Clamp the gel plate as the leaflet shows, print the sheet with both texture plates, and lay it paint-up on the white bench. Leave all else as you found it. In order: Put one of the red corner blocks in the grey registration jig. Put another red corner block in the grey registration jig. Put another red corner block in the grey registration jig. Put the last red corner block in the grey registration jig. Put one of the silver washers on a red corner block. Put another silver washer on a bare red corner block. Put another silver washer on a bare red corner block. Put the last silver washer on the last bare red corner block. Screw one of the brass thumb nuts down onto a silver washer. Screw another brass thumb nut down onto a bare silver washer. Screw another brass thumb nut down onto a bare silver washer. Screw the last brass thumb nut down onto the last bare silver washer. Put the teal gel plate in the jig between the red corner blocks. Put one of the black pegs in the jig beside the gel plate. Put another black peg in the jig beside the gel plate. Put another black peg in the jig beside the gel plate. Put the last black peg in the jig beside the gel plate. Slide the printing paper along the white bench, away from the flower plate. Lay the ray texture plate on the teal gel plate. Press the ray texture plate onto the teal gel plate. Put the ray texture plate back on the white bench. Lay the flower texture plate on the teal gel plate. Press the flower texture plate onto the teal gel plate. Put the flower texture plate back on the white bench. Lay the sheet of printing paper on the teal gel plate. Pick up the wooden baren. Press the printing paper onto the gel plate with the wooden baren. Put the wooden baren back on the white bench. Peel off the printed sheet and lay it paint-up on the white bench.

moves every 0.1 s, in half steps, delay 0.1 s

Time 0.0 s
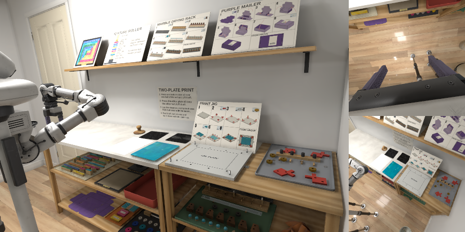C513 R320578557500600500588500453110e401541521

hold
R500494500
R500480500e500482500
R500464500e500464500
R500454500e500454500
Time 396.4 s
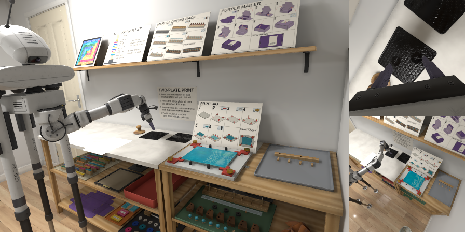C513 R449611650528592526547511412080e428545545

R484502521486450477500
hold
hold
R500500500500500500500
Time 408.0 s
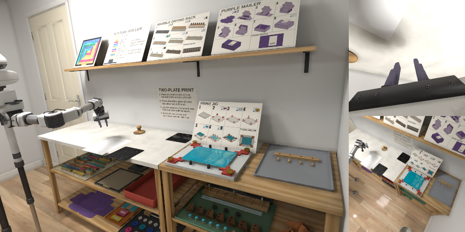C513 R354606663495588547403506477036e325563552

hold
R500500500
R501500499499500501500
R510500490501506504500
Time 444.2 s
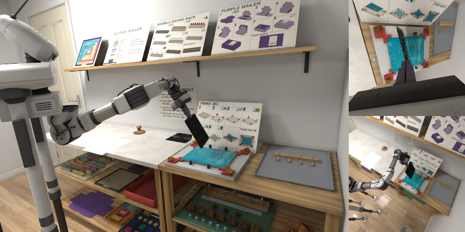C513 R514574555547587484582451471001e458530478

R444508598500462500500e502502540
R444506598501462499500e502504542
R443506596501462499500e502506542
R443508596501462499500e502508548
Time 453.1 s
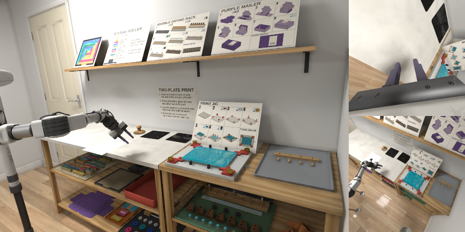C513 R422609568556579525573439531034e365552465

B458526457
B463523462
B468519469
B474515475
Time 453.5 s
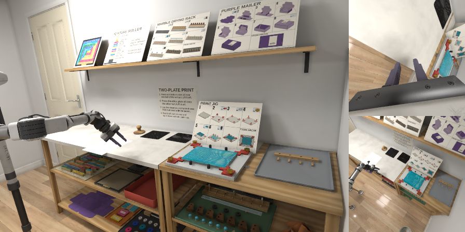C513 R413608557559579517576439521034e346552463

B481511481
B488507488
B495503495
hold
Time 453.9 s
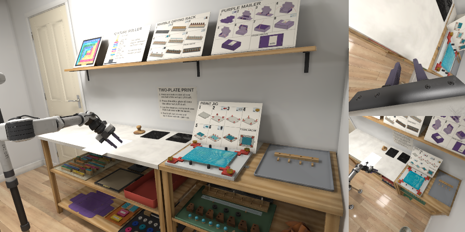C513 R410608554560579514577439518034e340552462

hold
R459508515506484492503
R416514528513468482500
R396518533515462478500e469532436
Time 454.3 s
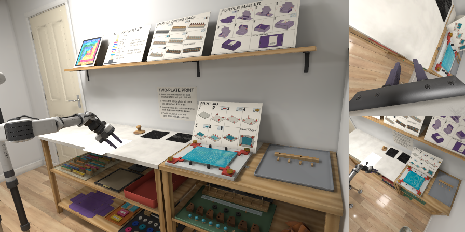C513 R405610555561576521573435522034e337555456

R396518533515460478500
R395518534515460478500
R395516534516460479500
R395518534516460479500
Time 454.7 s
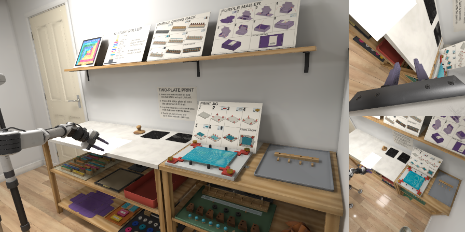C513 R379614563562560550550420533037e331565445

R393518533515460478500e461568460
R393516533515462478500e461568468
R399514530515464481500
R437510518510476487500
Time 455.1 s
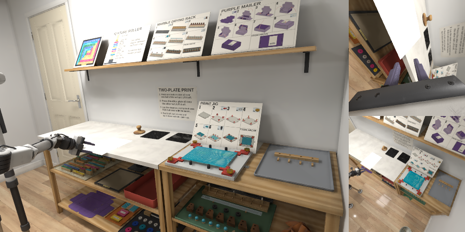C513 R357618570553544572527410535037e322580438

R479504507
hold
hold
R501500499
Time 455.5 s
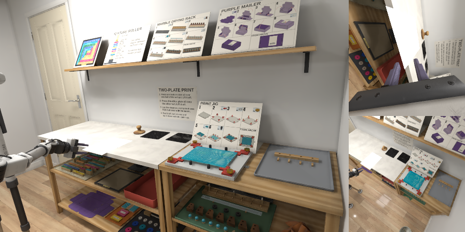C513 R354619571551542575524409535037e321583437

hold
hold
R494520517514500489500e474574505
R485542534530500479500e432658513
R481550541537502475500
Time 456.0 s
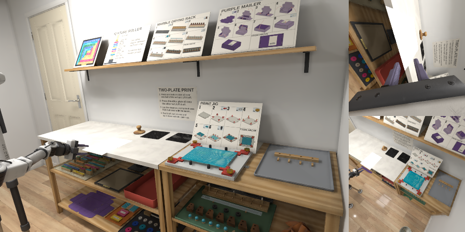C513 R353623574553530579517405525037e315598438

R482546539537502475500e368684541
R482540542533500477500e370652555
R496530545522500482500e419600560
R513516546510500490500e472556557
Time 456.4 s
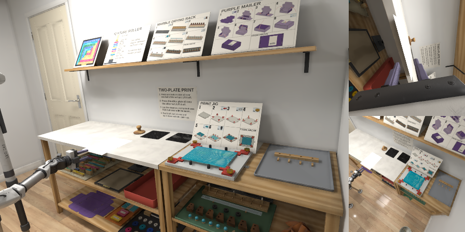C513 R351632585556502583501400501037e291630449

R522506543e509528547
R523502536501500499463e525512537
R515500522e519504520
Re507500507
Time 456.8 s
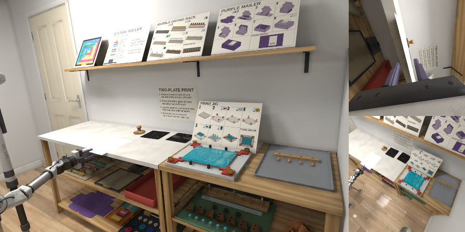C513 R354632591556500583500400500037e294634457

hold
hold
hold
hold
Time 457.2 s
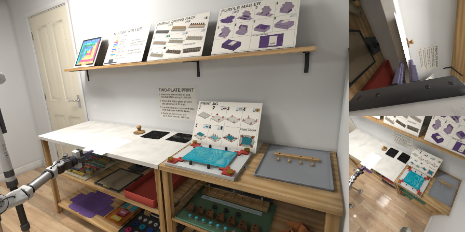C513 R354632591556500583500400500001e294634456

R500500500
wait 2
R504466502488500511500e572448486
R507432504476500518500e642388481
R507416513468500522500e666354497
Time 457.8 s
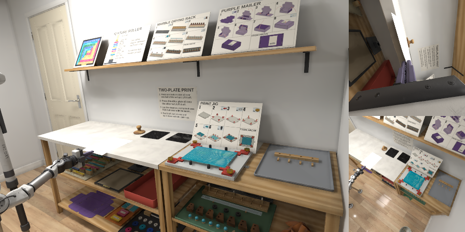C513 R355625591556511582506401509001e308623454

R509414519470500521500e645348522
R512412521471498519500
R514414523473500521500
R518414527473500521500
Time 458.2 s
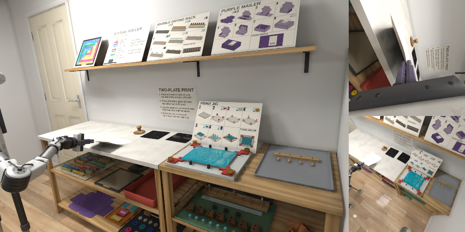C513 R358606595553536577520407530001e335590460

R522416532474500519500
R523418536477498516500
R526420539478500515500
R527420540478500515500
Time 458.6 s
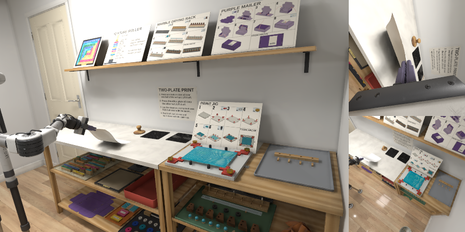C513 R363588603547555569531416545001e344560472

R527420540477500516500
R526416536480500514500
R523414533484500512500
R522412532487500510500
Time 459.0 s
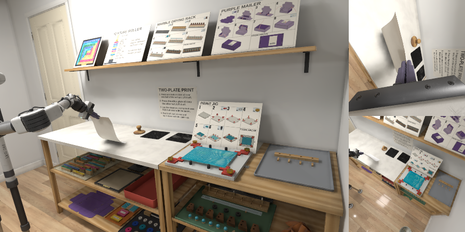C513 R368572610542568561538426556001e345542486

R523410530488500508500e492446558
R522410529488500508500e487444562
R521412527490500507500
R514442520493500504500
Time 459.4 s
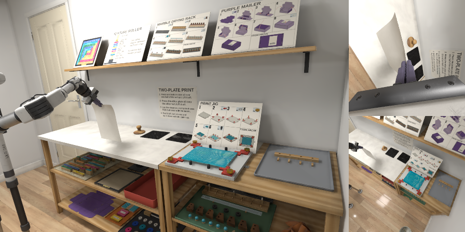C513 R372553617537575555542434562001e343531499

R505476509
hold
hold
hold
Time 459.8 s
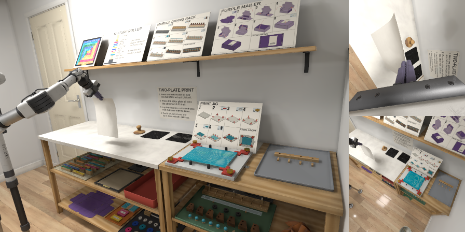C513 R373547619536577553543436563001e342530501

hold
R501502501
R501502501
hold
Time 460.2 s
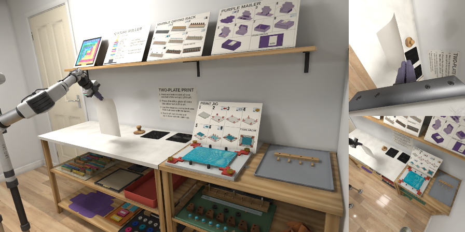C513 R373547619536577553543436563001e342530502

hold
hold
B502500500
B508500500
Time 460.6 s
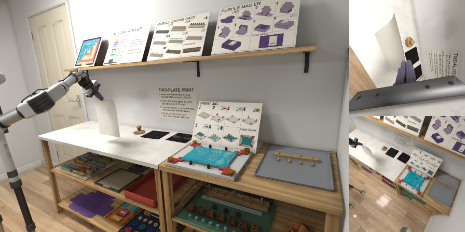C513 R373547619536577553543436563001e342530502

B517500500
B525500500
B532499500
B538499501
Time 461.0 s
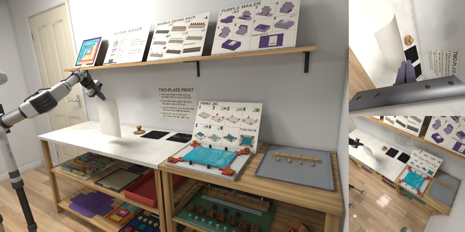C513 R382547615536577553543436564001e351530498

B545499501
B551499501
B556499500
B560498501
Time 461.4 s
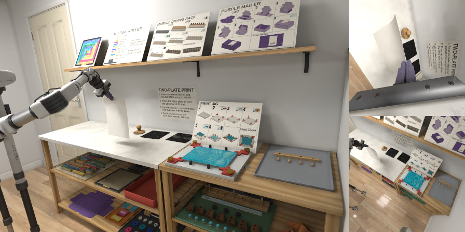C513 R402547607536577553543436564001e371530490

B564498501
B568498501
B571499501
B572499501
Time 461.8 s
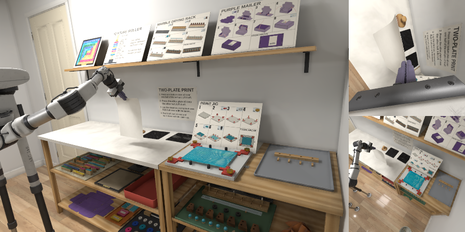C513 R428547597536577553543436564001e398530479

B573498501
B573498501
B572498501
B570499501
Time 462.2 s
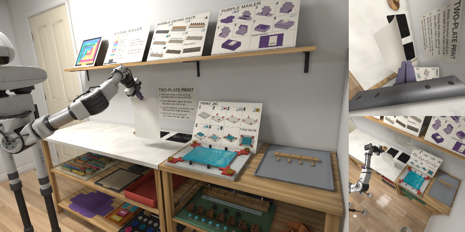C513 R457547585535577554543436564001e426530468

B568499501
B565499501
B561498501
B556498500
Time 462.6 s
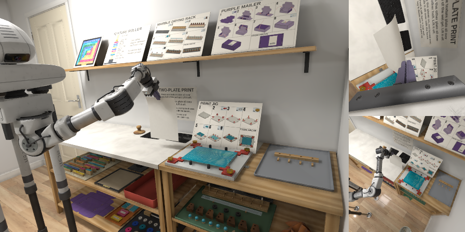C513 R482548575535577554542436564001e453530458

B551499500
B545499501
B539499501
B533499500
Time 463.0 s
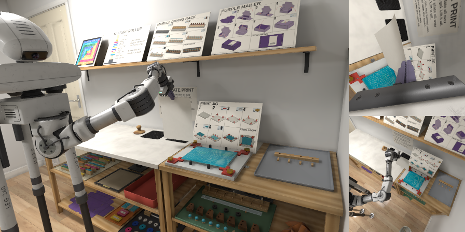C513 R501548568535577554542436564001e471530450

B526500500
B518500500
B510500500
hold
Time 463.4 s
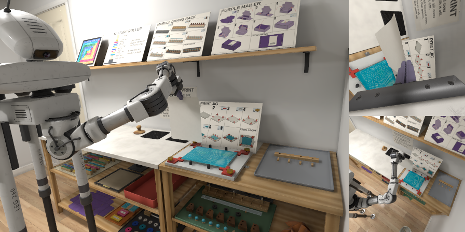C513 R508548565535577554542436564001e479530447

hold
hold
hold
hold
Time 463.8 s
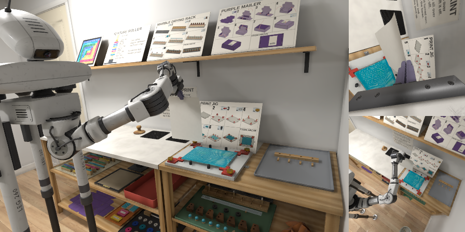C513 R508547565535577554542436564001e479530447

R533500468499524501500e502504490
R568502435500550503500e503506483
R582502421498562504500e499498482
R582502421498562504500e499498490
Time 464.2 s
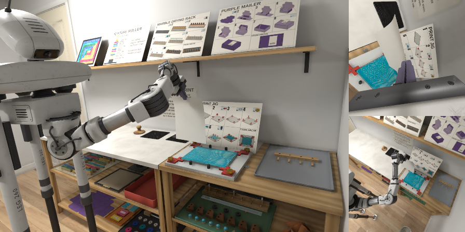C513 R520548554548578541560437549001e479531444

R580500421498562504500e501504499
R581504420498562504500e499498501
R578504420497562503500
R575502420497562503500
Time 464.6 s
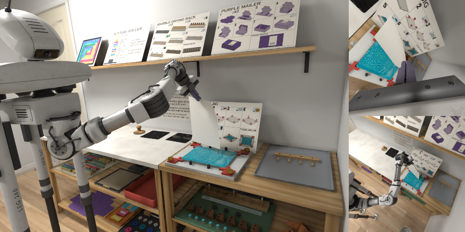C513 R535548539558579520576439522001e479530445

R575500420500560503500
R575502420500560503500
R575504420497562503500e493492539
R571502424497562503500e490492554
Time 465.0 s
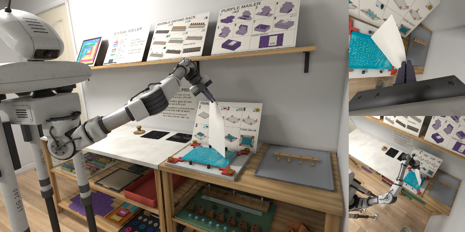C513 R553549520557581489579442482001e478529451

R568500427499558501500
R564502431499554501500
R542504451499536501500
R516502482499516501500
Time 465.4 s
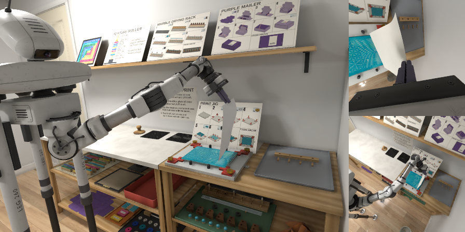C513 R565549506548582469568443455001e476530464

R503498497
hold
hold
hold
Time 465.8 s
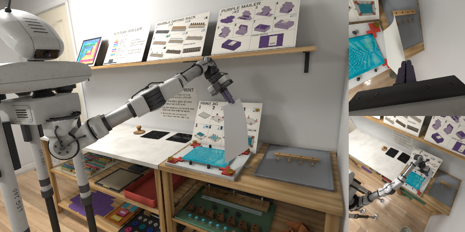C513 R566549506547582467568443454001e476530466

hold
hold
hold
R497500500
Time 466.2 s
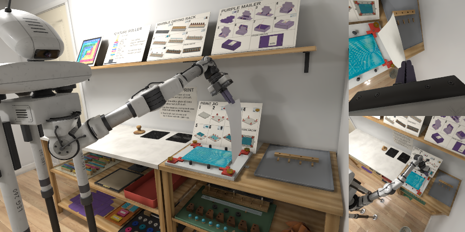C513 R566549506547582468568443454001e476530466

hold
hold
hold
R501538507503498503500
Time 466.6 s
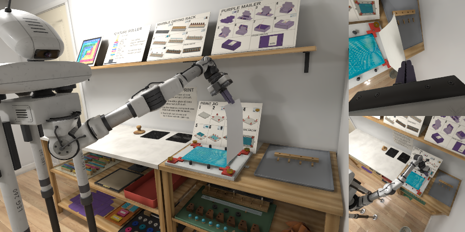C513 R565549506547582468568443454001e476530466

R500576514506498506500
R482586525507498507500
R460572536508498509500e516522473
R440556544507500510500
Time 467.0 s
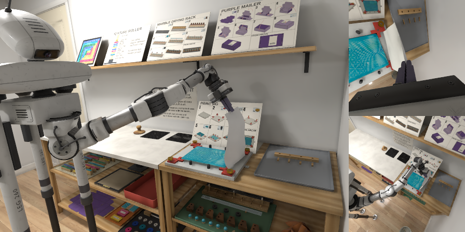C513 R562564511544585472571448453001e479537460

R431548547507500510500
R430546548507500510500
R428546546505500509500
R430546545504500507500e506520500
